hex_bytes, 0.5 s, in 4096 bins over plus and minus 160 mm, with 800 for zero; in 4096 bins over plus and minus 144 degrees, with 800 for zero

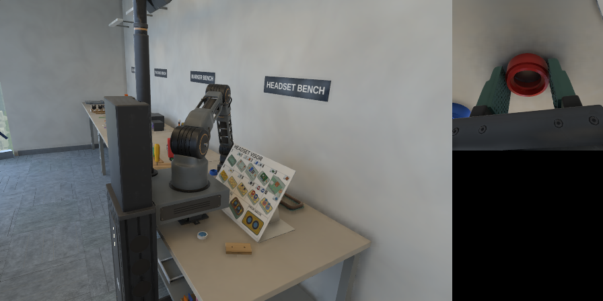R 25 591 1363, 0 100 1, 2 1 -100, 49. Base. Camera 610, 1 29 96, 100 -5 0

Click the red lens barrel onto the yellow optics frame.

8007FE601800800800957800800800
